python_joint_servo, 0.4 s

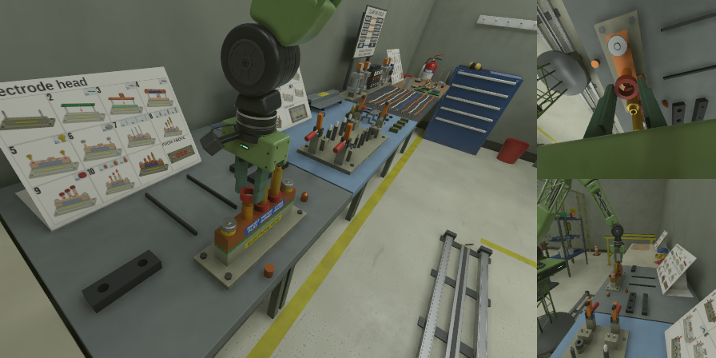R joints -14 33 118 0 29 102, 715 168 144, 0 0 -100, 100 4 0, 34. Torso joints 683. Base. Camera 460 468 446, 49 -68 -55, -76 -64 12
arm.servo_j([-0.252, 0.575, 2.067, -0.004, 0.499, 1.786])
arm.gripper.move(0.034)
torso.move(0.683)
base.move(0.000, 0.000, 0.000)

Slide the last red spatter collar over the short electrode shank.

arm.servo_j([-0.252, 0.586, 2.071, -0.004, 0.484, 1.785])
arm.gripper.move(0.000)
